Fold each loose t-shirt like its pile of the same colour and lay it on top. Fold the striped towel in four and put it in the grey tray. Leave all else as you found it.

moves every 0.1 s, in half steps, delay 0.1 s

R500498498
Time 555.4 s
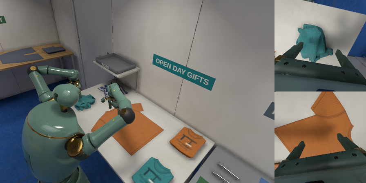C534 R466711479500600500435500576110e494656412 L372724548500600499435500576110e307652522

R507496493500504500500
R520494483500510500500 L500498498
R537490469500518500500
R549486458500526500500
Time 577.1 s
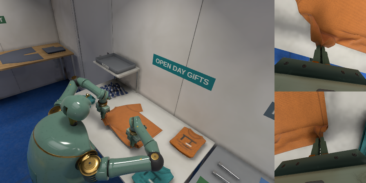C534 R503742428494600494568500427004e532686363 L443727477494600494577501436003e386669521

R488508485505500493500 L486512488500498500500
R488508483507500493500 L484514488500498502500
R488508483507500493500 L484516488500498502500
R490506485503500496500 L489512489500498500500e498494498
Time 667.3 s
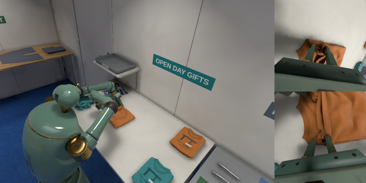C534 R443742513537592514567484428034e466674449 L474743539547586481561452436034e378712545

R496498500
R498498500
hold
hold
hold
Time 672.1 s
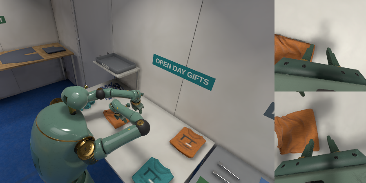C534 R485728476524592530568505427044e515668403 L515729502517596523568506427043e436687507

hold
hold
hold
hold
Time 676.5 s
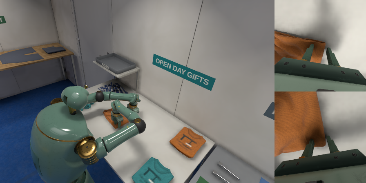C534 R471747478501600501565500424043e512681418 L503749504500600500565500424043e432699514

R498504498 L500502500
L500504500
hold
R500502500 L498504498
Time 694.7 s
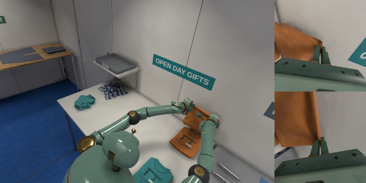C534 R643684447561531573520405524007e579677342 L615684477577531556525405518006e503678432

R500496496
hold
hold
hold
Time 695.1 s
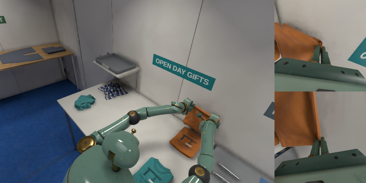C534 R643684447561531573520405524007e580677341 L615684477577531556525405518006e503678432

hold
hold
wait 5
R496502497500500500500 L496504497
R491510493498500502500 L491512493498498502500
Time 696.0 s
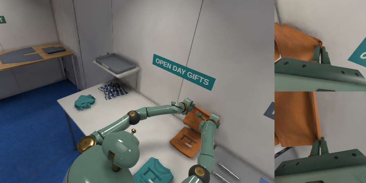C534 R643684447561531573520405524007e580677341 L615684477577531556525405518006e503678432

R486520488496500502500 L487518490496498502500
R482524484496500502500 L484522486497500504500
R482528482494500503500 L482528484497500504500
R480530482495500505500 L480530482497500504500
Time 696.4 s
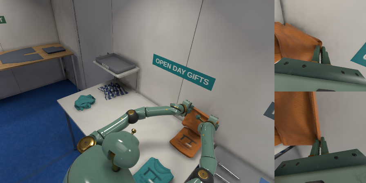C534 R641688445560534572522406526007e583677337 L613688475576534556527406520006e500679436

R477532481495500505500 L477530481495500507500e480502521
R477530479495500505500 L477530481495500507500e482500518
R479530478493500507500 L477530479495498507500
R477530479493500507500 L477532479495500509500
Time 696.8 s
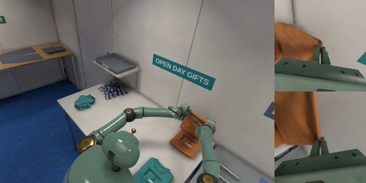C534 R637695441559539571524408530007e587677331 L609695471574539554531408523006e496680440

R477530479493500505500 L477530481495500509500
R477528479493500505500 L477528479495500507500
R477528479493500507500 L477528477495500507500
R477528477495500507500 L477530479495500507500
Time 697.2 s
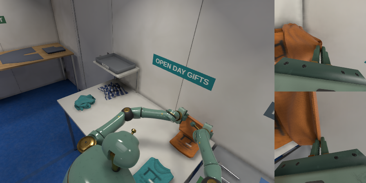C534 R632702437557545569528411535007e589677327 L604702467572545553536411527006e493681444

R475530477495500505500 L477530479495500507500
R477530479493500505500 L477528479495500507500
R477528479493500505500 L477528479497500506500
R477528479495500505500 L477530479497500506500
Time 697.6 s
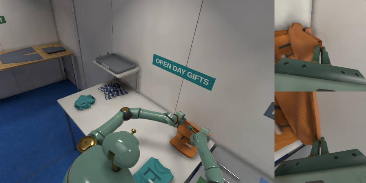C534 R627709432555550566532414539007e591677323 L599709462570550551540414530006e490683446

R477530479495500505500 L477530479495500507500
R475530479495500505500 L477528479495500507500e493498505
R475528477495500505500 L477528479497498506500
R477528477495500505500 L477528479497500506500
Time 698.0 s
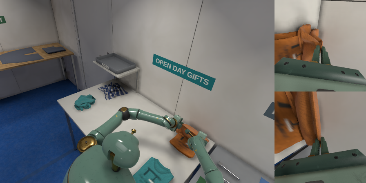C534 R622715428554555564535416542007e593678320 L594716457567555549544417533006e487684448

R477530479493500505500 L477532479495500507500
R477530479493500505500 L477530479495500507500
R477528479495500505500 L475528479495500507500
R477530477495500507500 L477528477495500507500
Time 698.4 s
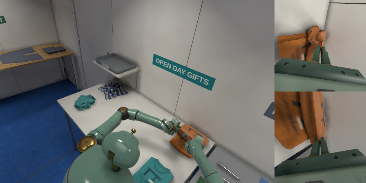C534 R618722423552559562538420546007e594678317 L590722453565560548548420535006e486685449

R475530479493500505500 L477530479497500506500
R477528479493500505500 L477530479497500504500
R477528479495500505500 L477528479495500505500
R477528477495500505500 L477528479495500507500
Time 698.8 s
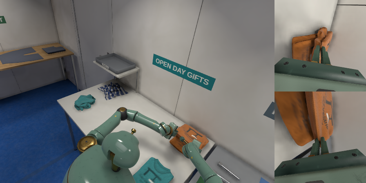C534 R613729418549564559541423549007e594680315 L585729448562564546551423538006e484687451

R477528479495500505500 L477528479497500506500
R479524480495500505500e501498496 L479526480497500506500
R484520484495500505500 L484520486497500504500
R487514490 L489512489
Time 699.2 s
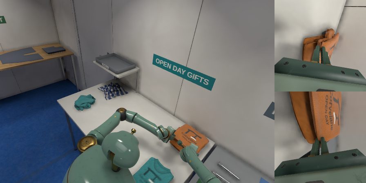C534 R608735414547568557543426552007e595680313 L580735444559568544555426540006e483689451

R491506493498500502500 L493506493498500502500
hold
hold
hold
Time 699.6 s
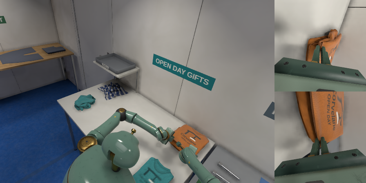C534 R607737412546569556544428553007e595680313 L579737442558569543556428541006e483690452

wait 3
L498496498
R495498495 L495494495
R491496491498500500500 L491492491
R491494489 L489490489
R489496489 L489492489
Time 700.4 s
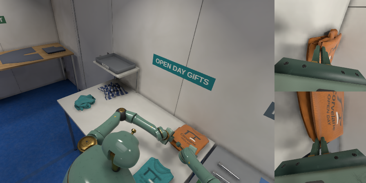C534 R606736412546569555544428553007e595680312 L578736441558569542556428541006e483690452

R489498489 L489496489
R488500487 L487500490
R486500488 L487500490e498492500
R489500491 L491500491
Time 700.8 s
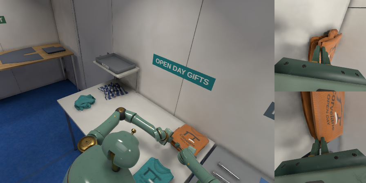C534 R603736409546569555544428553007e596679311 L575736439558569542556428541006e482689452

R493502493 L493500493
hold
L498500498
hold
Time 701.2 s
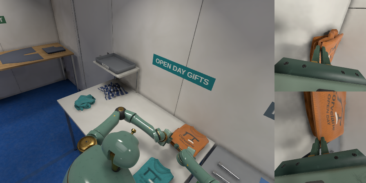C534 R602736408546569555544428553007e596679310 L574736438558569543556428541006e481688452

hold
R504492503 L504492503502500500500
R509482507500500500500 L509482511
R516472512502502500500 L516472516502500498500
R520464518504502498500 L521464520501498496500
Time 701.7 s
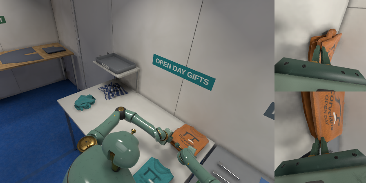C534 R604734409546569555544428553007e596679310 L576734439558569543556428541006e482687452

R525458521504504498500 L525460523503498496500
R527454523503504496500 L525458525
R527456523503504496500 L525458525503500496500
R529456523 L527454525
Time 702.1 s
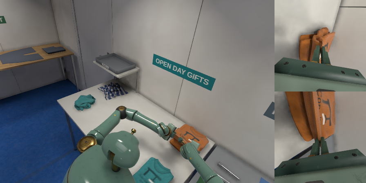C534 R609726414549567556544426550007e594676312 L581725445559567545553426540006e483685451

R527454523504502498500 L527454527505498495500
R527454525507502495500 L526456527505498493500
R529456525507502493500 L525456525505500491500
R527454525509502491500 L526454527507500491500
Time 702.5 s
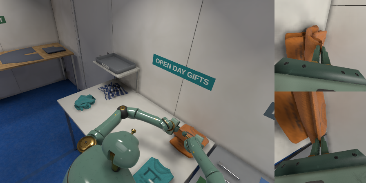C534 R615716420552563557543423547007e593673315 L587716450562563547550422538006e485682449

R527452525509500491500 L527454527509500491500
R527454525509500491500 L525454525507500491500
R527454525509500493500 L525452525507500489500e509484491
R527454525509500493500 L525454525507500489500
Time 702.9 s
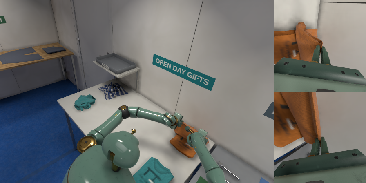C534 R621707425556557561538418542007e591672319 L594707456566557550545418534006e488680447

R527454525509500491500 L525454525509500491500
R527456525509500491500 L527454525509500491500
R529454525509500491500 L527454527507500489500
R529452527509500491500 L527454527507500489500
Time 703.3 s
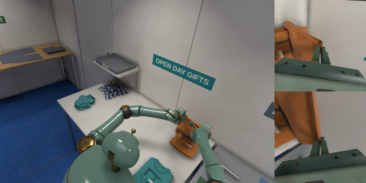C534 R628697431558550564533413537007e590671323 L600697462569549553539413529006e490678445

R529450527511502491500 L526450527508498487500
R527448527513502488500 L527446527510498487500
R529446525513500488500 L527446527510500487500
R529448527513500488500 L527448527510500487500
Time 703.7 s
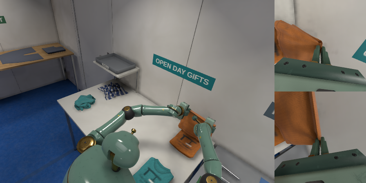C534 R634687437562540567527409530006e587671328 L606687468573540556532408524006e494676441

R530458529513500488500 L528456529510500487500
R532470528512500486500 L530470533510500487500
R536490532512500486500 L534490534510500485500
R536506532513500488500 L536506534512500484500
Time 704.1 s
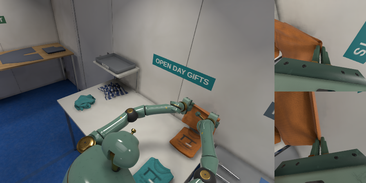C534 R641679444565529571519404522006e583673335 L613679475576529558523404517006e499675435

R523522521509500491500 L523520523509498489495
R509530507505502493500 L507530509
R502530500 L498530500502500498500
R500530498 L498528500
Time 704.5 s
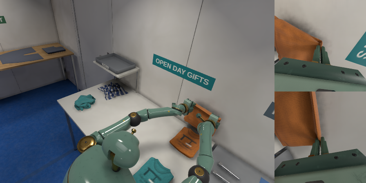C534 R645684448566522572514402517006e580679342 L617684479578521559517402513004e504680431

R500518498502500500500 L500516500
hold
L498498498
hold
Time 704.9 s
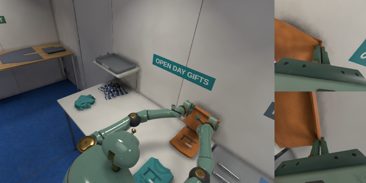C534 R645687448566521572514402516006e581681341 L618687478578521559517402513004e504682432

hold
hold
hold
hold
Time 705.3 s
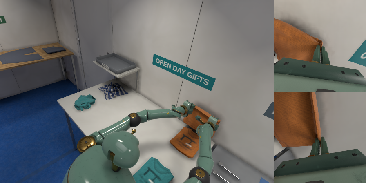C534 R645687448566521572514402516006e581681341 L617687479578521559517402513004e504682432

hold
hold
hold
hold
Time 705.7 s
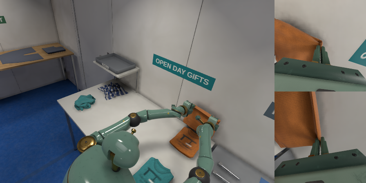C534 R645687448566521572514402516006e581681341 L617687479578521559517402513004e504682432

hold
hold
hold
hold
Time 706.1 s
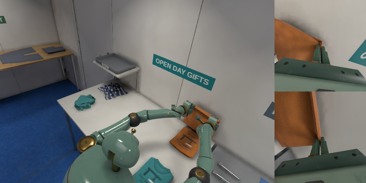C534 R645687448566521572514402516006e581681341 L617687479578521559517402513004e504682432

hold
hold
hold
R475510477495498505500 L473512473497500504500e466492538
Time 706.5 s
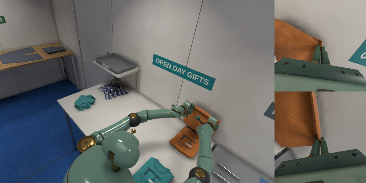C534 R645687448566521572514402516006e581681341 L617687479578521559517402513004e504682432

R450526454491496509500 L445528448493500511500
R438544441487496512500 L434546440490500515500
R439562443484498514500 L440562441488500518500
R441576445482500516500e524490447 L443574445486500520500
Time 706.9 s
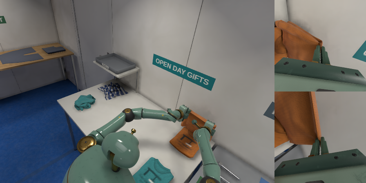C534 R635695439563531571520405523006e588679329 L607695469576531558525405518004e495682442

R441578445482500516500e519492455 L443578447484500520500e467510526
R441576445482500516500e515498460 L441578445484500520500
R441578443480500517500e512500466 L441578443486500520500
R441582445480500517500e510502470 L443580445486500520500
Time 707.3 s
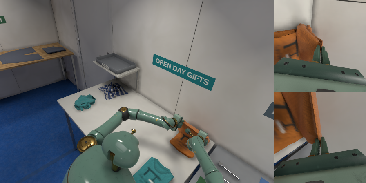C534 R623712427558547566531412535006e593678319 L595712457571546553537411528004e487685448

R441580445482500516500 L443580445484500520500
R441576445482500516500 L443576445485500522500
R443568447480500517500 L445568446484500520500
R450552452484500514500 L452554454486500518500
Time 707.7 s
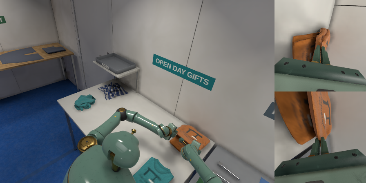C534 R611728415552561559540421546006e595679313 L583728446563561548549421536004e483689451

R457538461487500512500 L459538461490500515500
R468524472491500509500 L470524471
R482512482 L482512482
R491504491 L491504491
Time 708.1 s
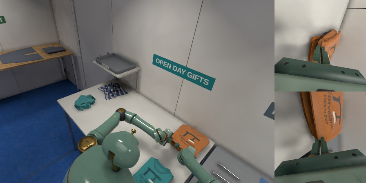C534 R603735408547569554546428552006e596680310 L575736438558569544555427541004e482691452

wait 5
R498500498
hold
hold
R498500500
hold
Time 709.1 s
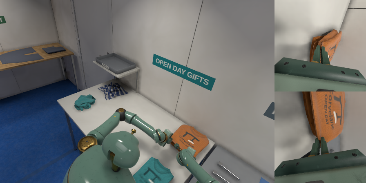C534 R602736407547569554546428552006e596680310 L574736438558569544555427541004e482691452

hold
R500496500 L500498500500500500514
R502494502500500500512 L502494502
R502492504 L504492501
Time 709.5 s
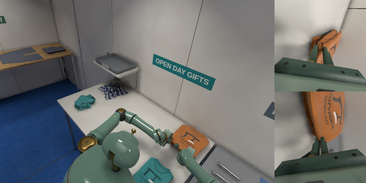C534 R603736408547570554546428552006e596680310 L574736438558569544555427541018e482691452

R502492504500500500519 L504492501500500500510
R502492504 L502494502
R502494502 L502494502
L502494502
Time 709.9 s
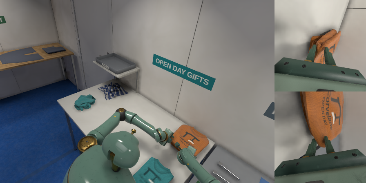C534 R603734409547570554546428552028e596679310 L575735438558569544555427541028e482690452

R500496500
hold
hold
R484498488 L484498488e494490503
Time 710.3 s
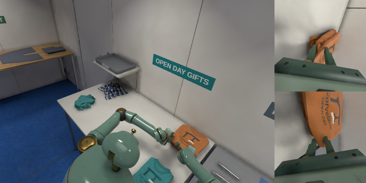C534 R603734409547570554546428552028e596679311 L576734439558569544555427541028e482690452

R471498473 L471498475
R461492464 L462492466
R460488467500502500500 L459490465500500502500
R473478479501510508500 L467480476499502508500
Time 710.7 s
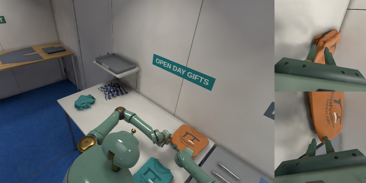C534 R597733403547569554546428552028e596678308 L570733433558569544555427541028e481688453

R489466491504518514500 L477466491500506514500
R500448498504524520500 L480448502500508518500
R502436500505526522504 L479436509498508520503
R502434500507528521500 L477436513498508520500
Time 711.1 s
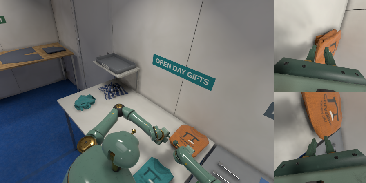C534 R595725401547573549560433543029e595674307 L565725432552574541564434538028e479682453

R502442502507528521509 L480444517500508518511
R503452506506528519500 L482452518500510516500
R501458510508528519509 L484456518500512514510
R499460512510528519500 L484460520499512512500
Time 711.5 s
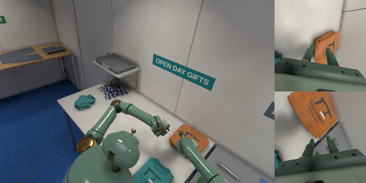C534 R596713402545578543577441525050e593669309 L561713436545581537575443534050e475674453

R500460514510528519510 L487462522499512510509
R498462520510528519500 L487464526499512510500
R497466525508530519509 L488466530501512512509
R495468527508530517500 L488466532501510512500
